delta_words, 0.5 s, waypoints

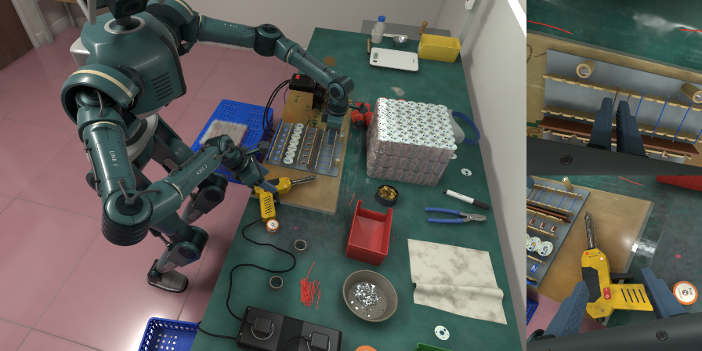R 23 767 693, 60 78 20, 31 1 -95, 62. L 248 825 942, 0 100 0, -26 0 -96, 7. Base. Camera 868, 1 73 68, 100 -1 0

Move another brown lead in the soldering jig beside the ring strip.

R right 0 tipaway 0 L left 1 down 15 open 1
